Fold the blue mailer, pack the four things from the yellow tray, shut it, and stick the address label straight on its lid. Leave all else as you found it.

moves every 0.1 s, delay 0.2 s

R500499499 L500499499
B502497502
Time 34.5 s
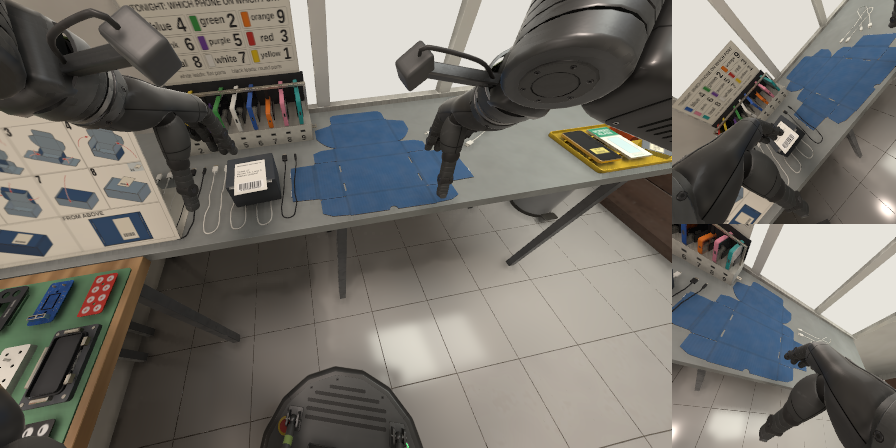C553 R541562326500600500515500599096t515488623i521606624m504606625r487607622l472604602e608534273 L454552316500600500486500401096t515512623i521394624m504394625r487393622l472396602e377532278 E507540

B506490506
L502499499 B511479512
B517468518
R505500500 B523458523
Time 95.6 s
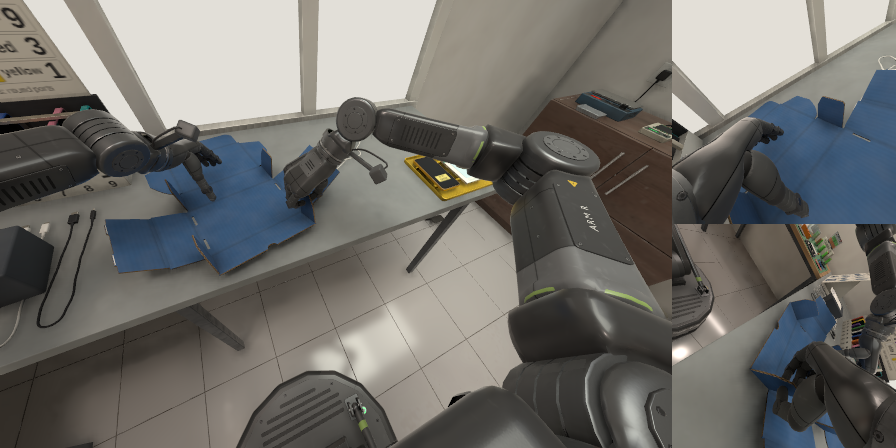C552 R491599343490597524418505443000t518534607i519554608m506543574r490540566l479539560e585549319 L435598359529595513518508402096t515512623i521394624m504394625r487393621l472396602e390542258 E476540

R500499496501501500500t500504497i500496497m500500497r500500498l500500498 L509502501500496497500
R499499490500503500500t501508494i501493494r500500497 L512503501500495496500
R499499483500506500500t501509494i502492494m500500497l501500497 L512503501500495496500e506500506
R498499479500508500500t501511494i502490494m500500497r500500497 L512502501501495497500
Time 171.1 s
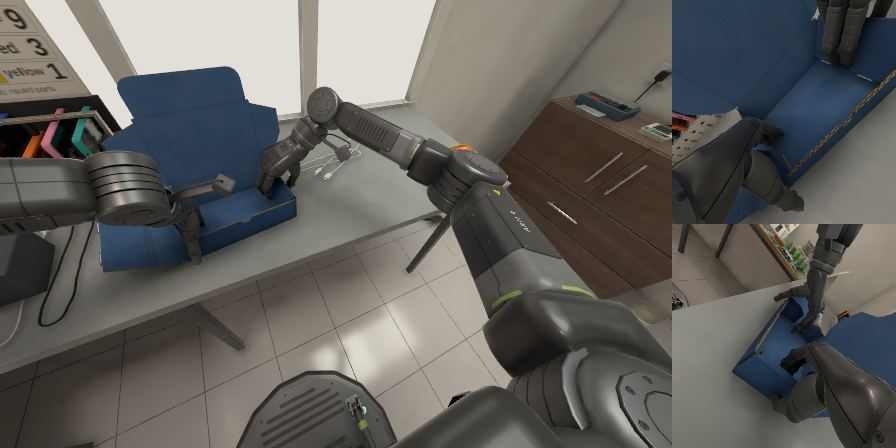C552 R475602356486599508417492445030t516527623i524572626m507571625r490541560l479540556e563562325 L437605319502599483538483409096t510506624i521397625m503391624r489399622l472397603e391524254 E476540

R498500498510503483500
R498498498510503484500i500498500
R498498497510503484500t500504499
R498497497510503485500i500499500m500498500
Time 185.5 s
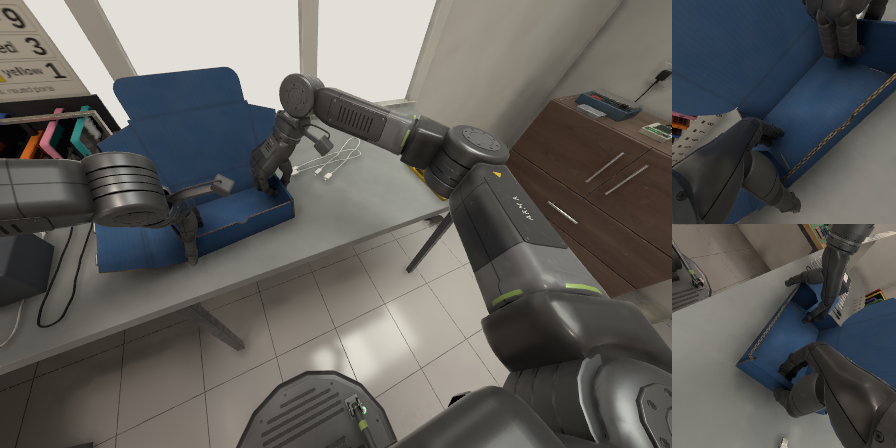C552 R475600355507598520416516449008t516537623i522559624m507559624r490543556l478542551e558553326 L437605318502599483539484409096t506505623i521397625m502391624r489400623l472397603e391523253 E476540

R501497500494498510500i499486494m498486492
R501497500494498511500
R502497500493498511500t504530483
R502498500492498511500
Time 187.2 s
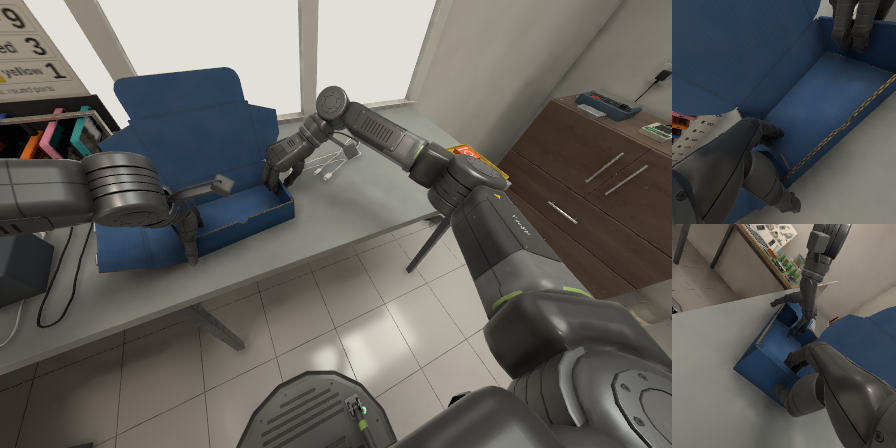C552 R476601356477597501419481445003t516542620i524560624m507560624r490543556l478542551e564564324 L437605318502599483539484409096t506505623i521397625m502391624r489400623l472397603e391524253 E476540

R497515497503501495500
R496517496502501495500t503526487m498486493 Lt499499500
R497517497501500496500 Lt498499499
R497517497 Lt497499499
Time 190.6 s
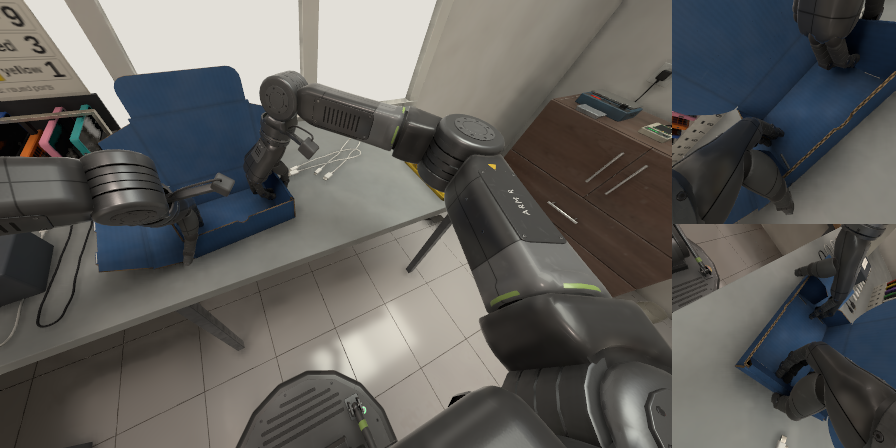C552 R474600354520594528418532453021t515529624i524565625m506564625r490541560l479540555e553549326 L437605318502598483539483409096t498504621i521397625m502391624r489400623l472397603e391523253 E476540

Rt501509498i500499500m500498499
Rt502516495i499496499m500495498r500501499l501500499
Rt502522493i499492498m500492497r500501498l501501498
Rt503527490i498489497m499489496r500500497
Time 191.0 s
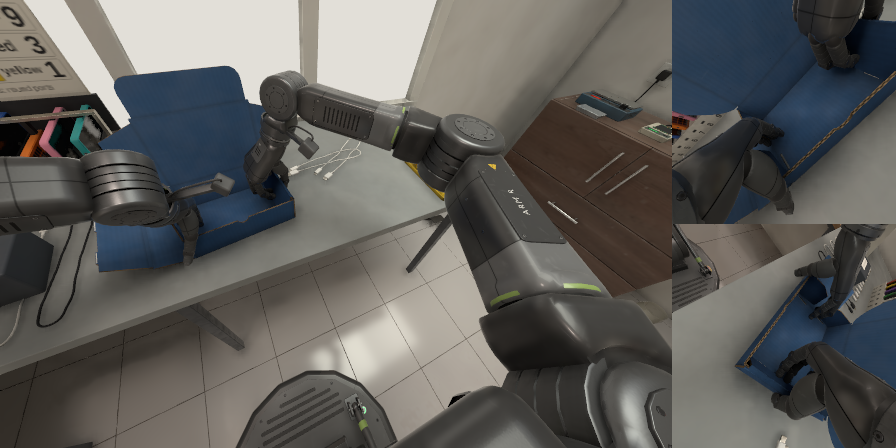C552 R474600354520594528418532453020t515529624i524565625m506564625r490540563l478540557e553549326 L437605318502598483539483409096t498504621i521397625m502391624r489400623l472397603e391523253 E476540

Rt503529488i499489497m499489496r500500497l500501498
Rt504531485i499490496m499490495l500500498
R497499498499499502500t505533483i499490496m500490495r500501497l500500498
R498498498497499505500t505533482i498489495l500501498
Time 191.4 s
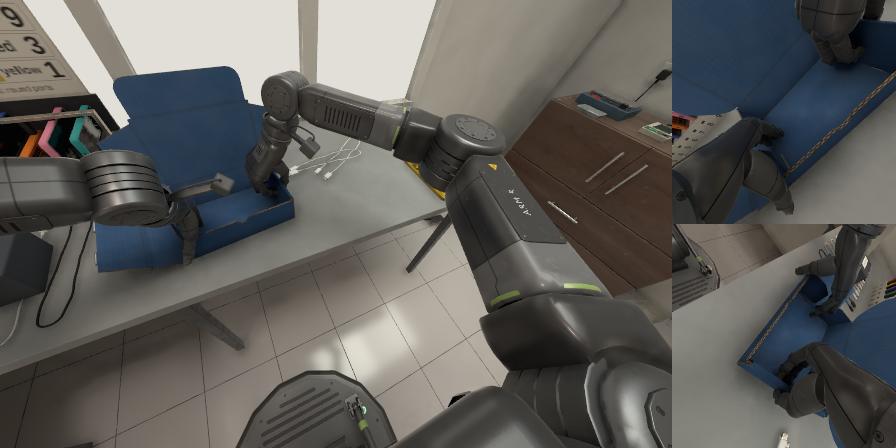C552 R475600355520594528418532453008t515535623i523558624m506558623r490541559l479541554e554549326 L437605318502598483539483409095t498504621i521397625m502391624r489400623l472397603e391523253 E476540

R500498499495499507500t505534482i498487495m499486494
R501498499494498509500i498486495r499501499l500501499
R501497500493498509500r499501499
R502497500493498510500l500500499
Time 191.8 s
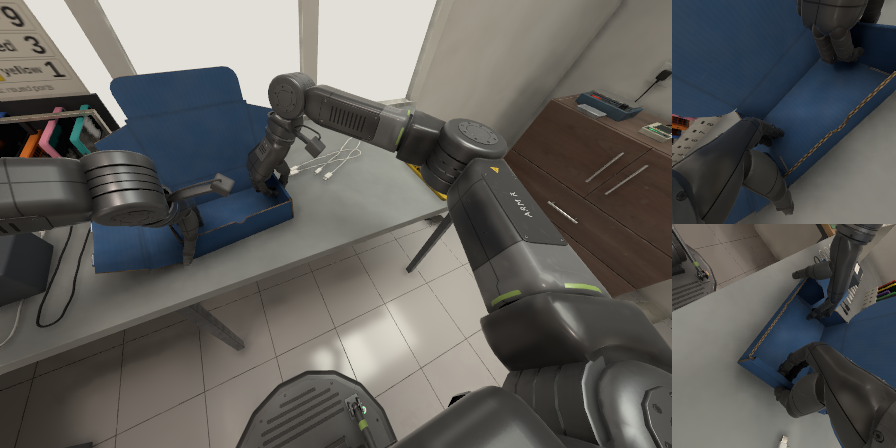C552 R475600355514596525417525451005t515539622i523558624m505558623r490542557l478542552e555550326 L437605318502599483539483409096t498504621i521397625m502391624r489400623l472397603e391523253 E476540

R502497500493498510500
R502498500493499511500t504531483i497484493m501485492r500501499
R502497501493499511500
R503498501493498511500
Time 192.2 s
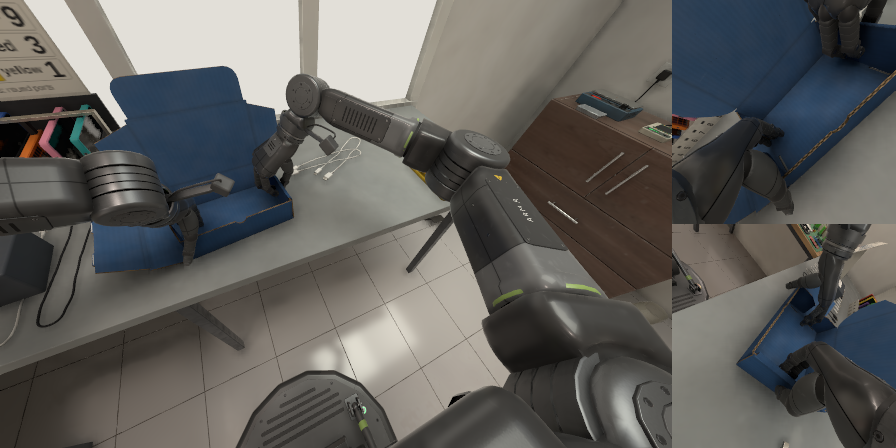C552 R475600355501599517416510447004t515540622i524559625m505559624r490542556l478542551e559554326 L437605318502599483539483409096t498504621i521397625m503391624r489400623l472397603e391523253 E476540

R503498501493498511500
R503498501492498511500
R503498501492498511500t503528484i497483492e504509498
R503497501492498512500t503525488i497484493m497485492
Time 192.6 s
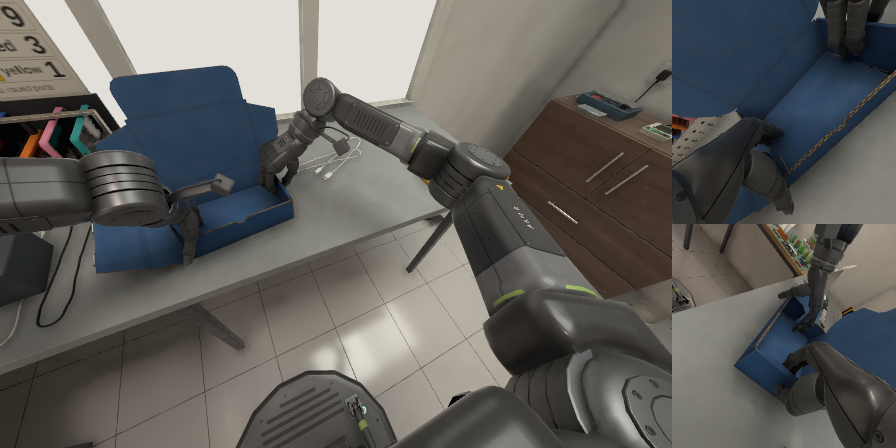C552 R475600356487599508416493446003t516541621i524559625m509559625r490543556l478542551e563559325 L437605318503599483538484409096t498504621i521397625m503391624r489400623l472397603e391523253 E476540

R503498501493498511500t503527486i496482492m496483491
R503498501494499509500m497483490
R502499500496499505500m499482489
Rt505525487i498481491m500481489
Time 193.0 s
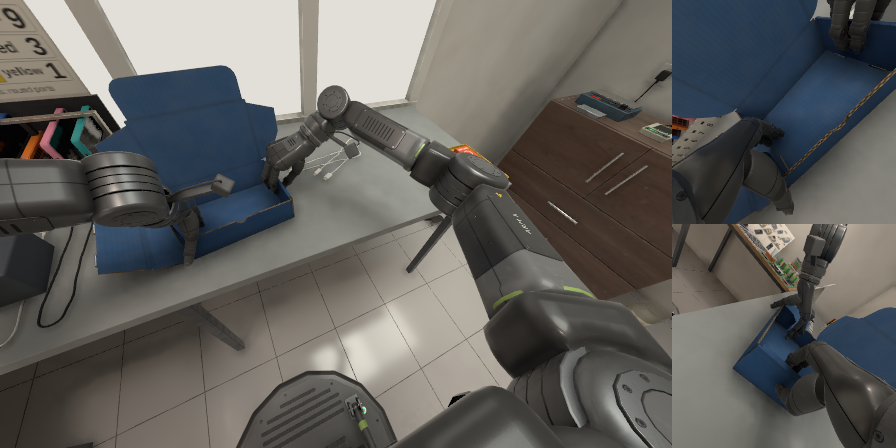C552 R476600356473596498420477445002t515543621i523560625m504560625r490543556l478542551e565563324 L437605318503599483538484409096t498504621i521397625m503390624r489400623l472397603e391523253 E476540

hold
hold
R500500498501500499500
R499502498502500497500
R499504498503500496500
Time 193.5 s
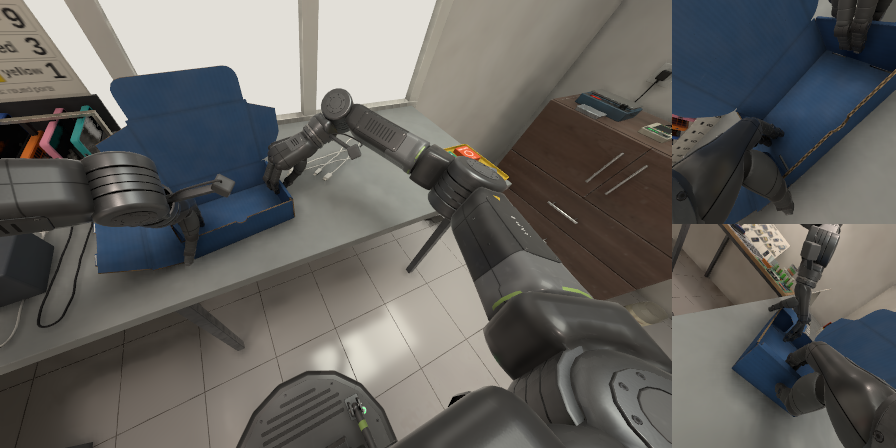C552 R476600356470595496421473445002t517543621i524560625m510560625r490543556l478542551e565565324 L437605318503599483538484409096t498504621i521397625m504390624r489400623l472397603e391523253 E476540

R498505498503501496500
R498506498503501496500
R498508498503501495500
R498511498503500495500
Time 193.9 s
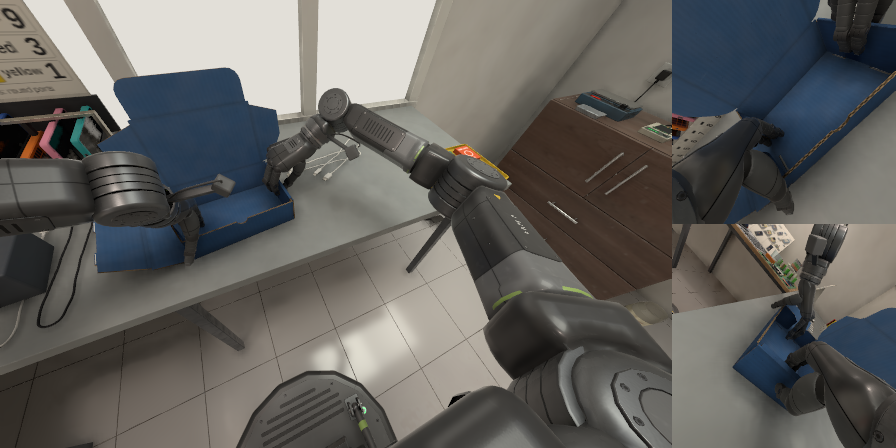C552 R476601356474596499420478445002t517543621i524560625m510560625r490543556l478542551e565564324 L437605318502599483538483409096t498504621i521397625m503390624r489400623l472397603e391523253 E476540

R498513498502500495500
R499513498501500496500
Rt503528485i497483493m495484492
hold
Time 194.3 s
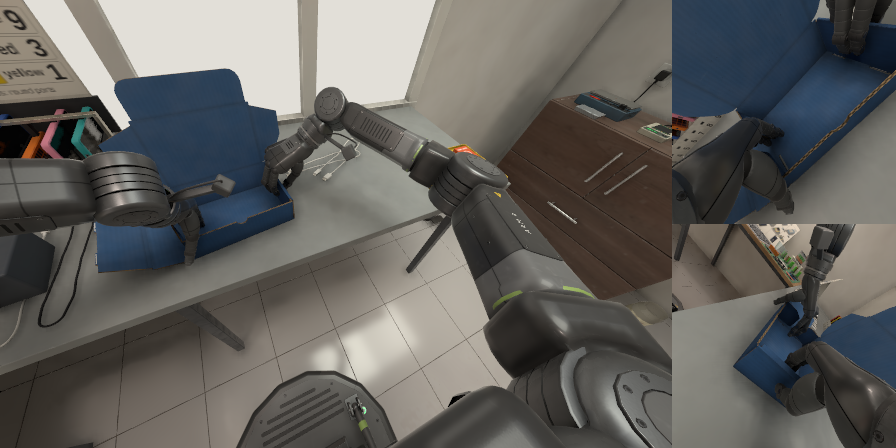C552 R475601357478597503418483445002t516542621i524559625m510559624r490543556l478542551e564563325 L437605319502598483538483409096t498504621i521397625m503390624r489400623l472397603e391524254 E476540

R499513499500500498500
hold
R498513499t502514494i499491497m500491496
R498515499t501500500i501500500m501500500
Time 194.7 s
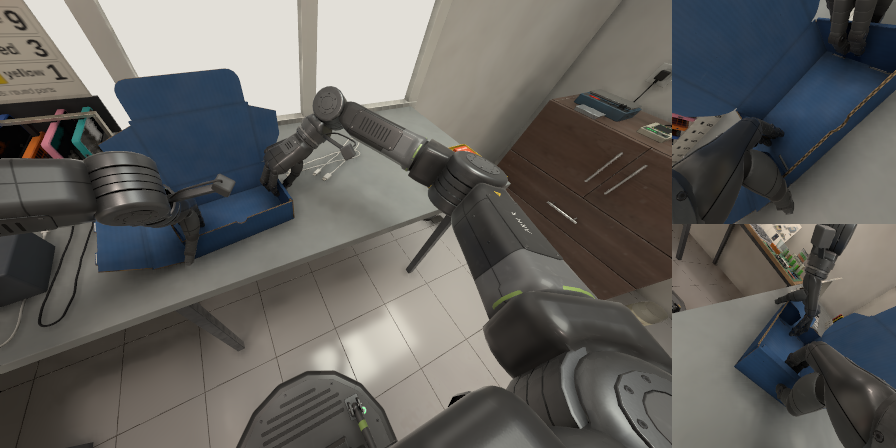C552 R476601357479598504418485445002t515543621i523560625m505560625r490543556l478542551e563563325 L437605319502599483538483409096t498504621i521397625m503390624r489400623l472397603e391524254 E476540

R498517499501500497500t500499500i500501500m501501500
R498517499t500499500i500502500m500502500
Rt500500499i499503500m500503500
Rt500500499
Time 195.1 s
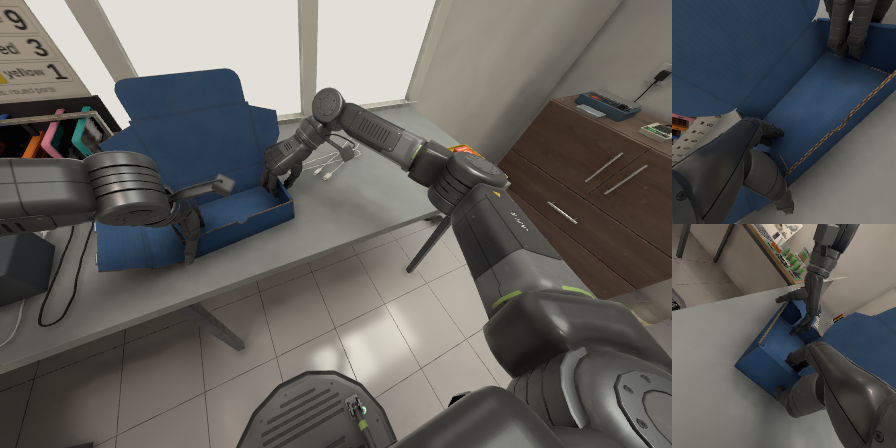C552 R475602357480598505418486445007t515539622i524561625m506561625r490543554l478542551e563563325 L437605319502599483538483409096t498504621i521397625m503390624r489400623l472397603e391524254 E476540

Ri500502500m500502500r500500502
hold
Rt500503500
Rr500500503
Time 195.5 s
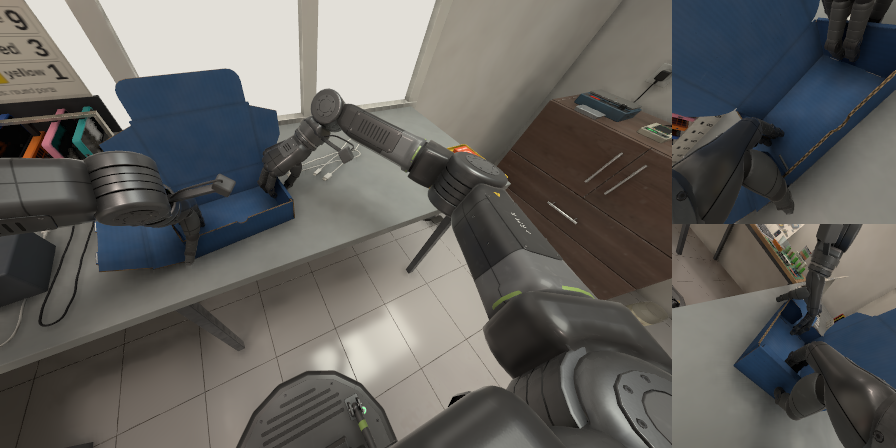C552 R475602357479598506418486444013t516536621i523565625m506564625r490543554l478542550e564563325 L437605319502599483538483409096t498504621i521397625m503390624r489400623l472397603e391524254 E476540

Rt499494503m500501500r500497513l501497509
R501514499499501496500t500497502i500498500m500498500r500497511l501498508
R500510499501501493500t500500501i500497499m500497499r500499506l501499504
R499505497503501490500t500496501i500499500m501500500r500500507l500500502
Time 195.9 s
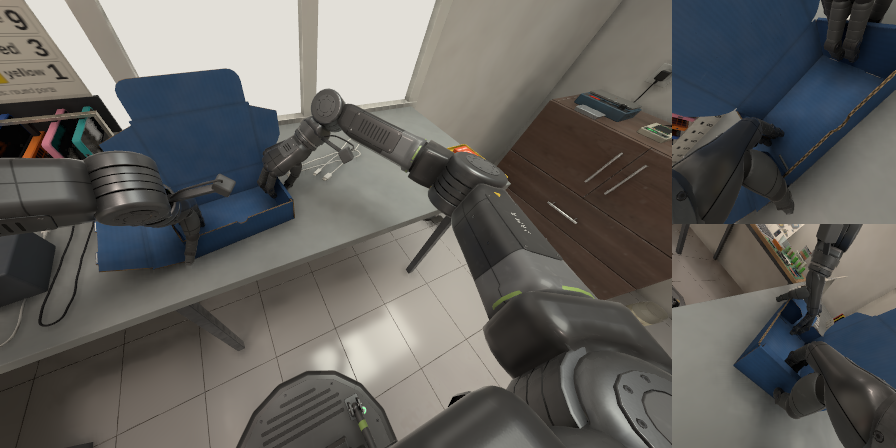C552 R475602357479598506418486445016t515534623i523565625m506565625r490541558l478539555e564563325 L437605319502599483538483409096t498504621i521397625m503390624r489400623l472397603e391524254 E476540

R497499497504501487500r500500508l500500502
R497495496505502487500r500500509l500500502
R497495496507502486500r500500505l501500501
R497497496508502486500r499501503e489481501
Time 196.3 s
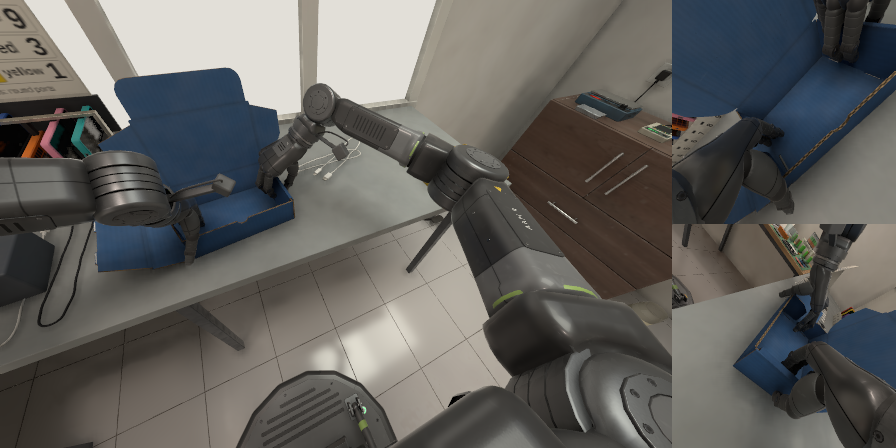C552 R475601356490599511416497446020t515530624i524565625m507565625r490540564l478539559e563560325 L437605319502599483538483409095t498504621i521397625m503390624r489400623l472397603e391524254 E476540

R497498497509502486500r499500500e485480502
R497500497509503486500r500500499
R497500497509502487500r500500498 Lt499499500
R498500497507502489500i500498500
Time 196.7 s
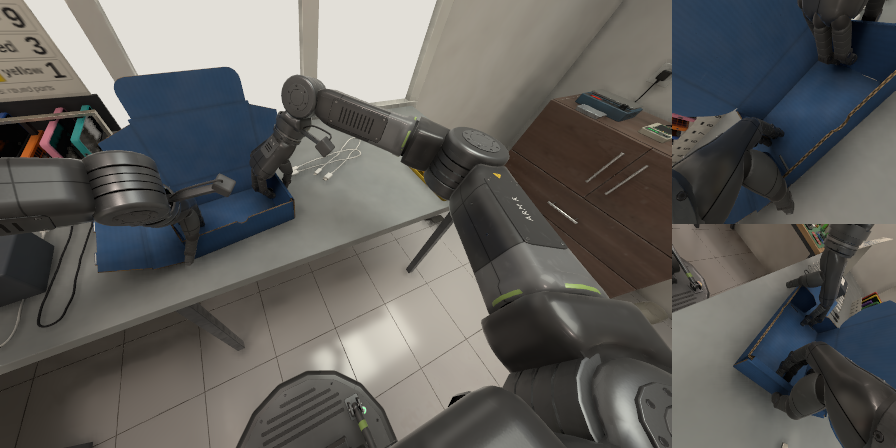C552 R474600355508598521416517449021t515529624i524566626m507565625r490540568l479539559e558553326 L437605318502599483538483409095t498504621i521397625m503390624r490400623l472397603e391523253 E476540

R499500498505501493500r500500499
hold
Lt500499500
hold
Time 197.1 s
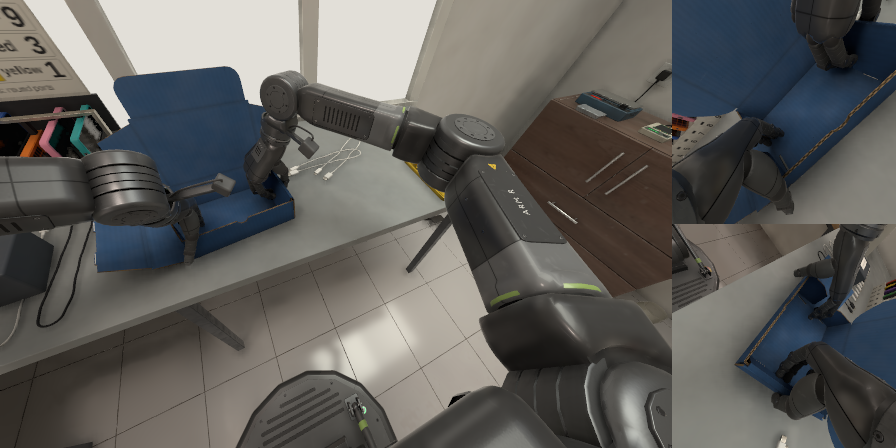C552 R474600354520594528418532453021t515529625i524564626m507565625r490540567l479539559e553549326 L437605318502598483538483409096t498504621i521397625m503390624r490400623l472397603e391523253 E476540

hold
hold
hold
R501501500
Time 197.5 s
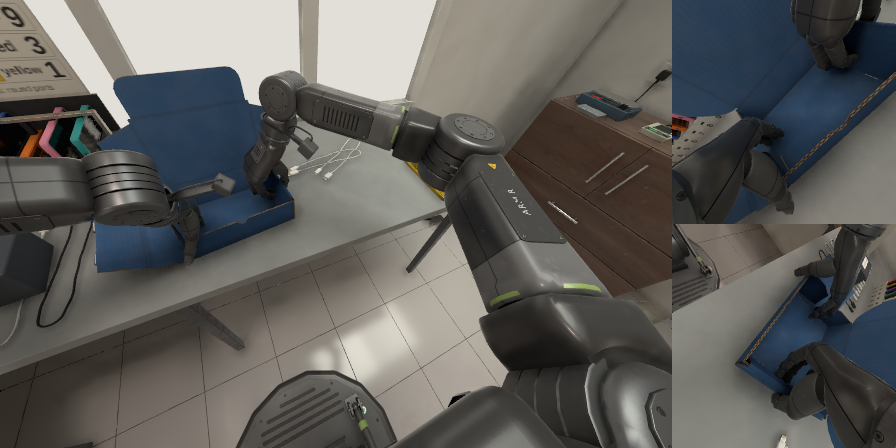C552 R474600354521594529418532453021t515529625i524564626m507565625r490540567l479539559e553549326 L437605318502599483538483409096t498504621i521397625m503390624r490400623l472397603e391523253 E476540

hold
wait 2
Rt500503500m499498500
Rt500506500m499495500
Rt500503500
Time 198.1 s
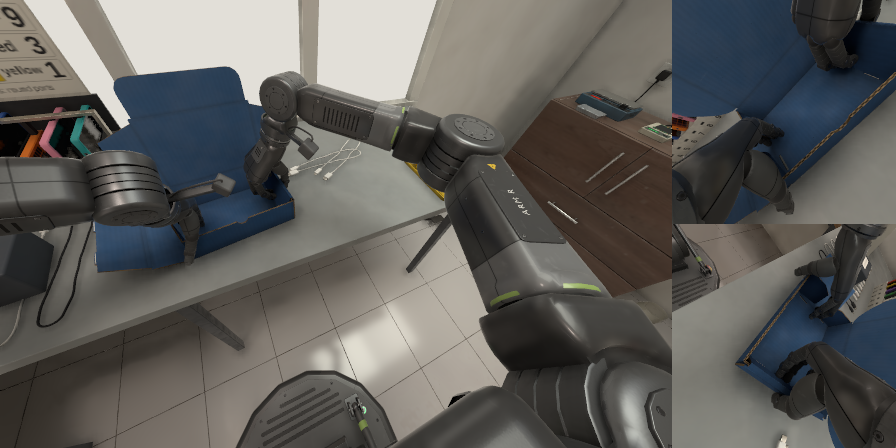C552 R474600355520594528418532453021t515529625i524564626m507565625r490540567l479539559e553549326 L437605318502599483538483409096t498504621i521397625m503390624r490400623l472397603e391523253 E476540

R501500499m501500500
Rt502516495i499492498m500494497r500500498l500500499
Rt504530488i498485495m499487494r500500497l500500497
Rt505539480i497480492m499482491
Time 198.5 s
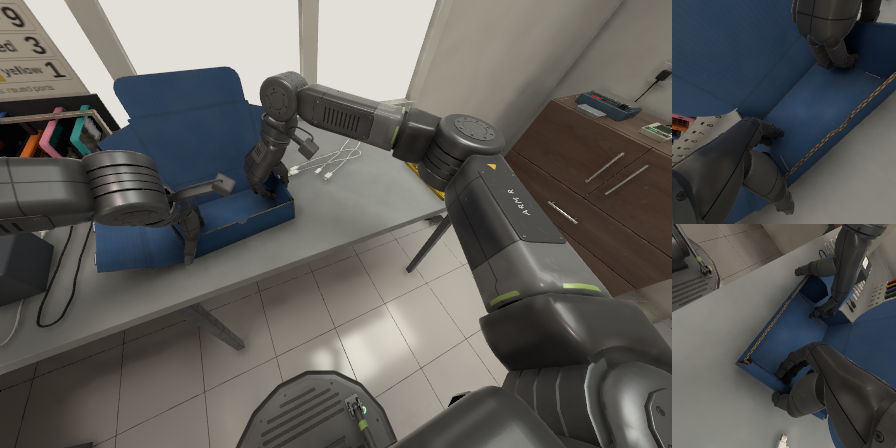C552 R474600355520594529418532453018t515531625i524564626m506563626r490540566l479539559e553549326 L437605318502599483538483409096t498504621i521397625m503390624r490400623l472397603e391523253 E476540

Rt505535482r500500497l501501497
R498499498499500501500i498485494m499486493r500500497
R499498498497499503500t504533482l501501498
R500498499496499506500r500500497l500500498
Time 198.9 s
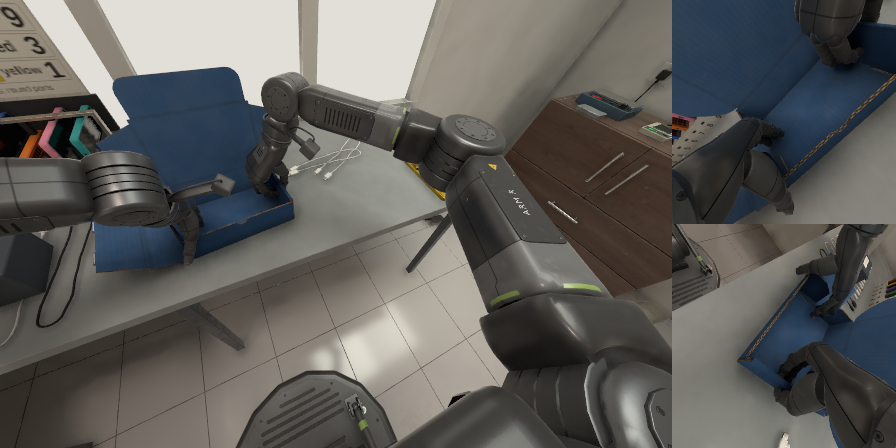C552 R475601355521594528418532453005t516538623i523557624m507558623r490540563l479540556e554549326 L437605318502599483538484409096t498504620i521397625m503390624r489400623l472397603e391523253 E476540

R500498500495498508500l500500498
R501497500494498509500
R501497500494498510500r500501497l500501498
R501497500494498510500
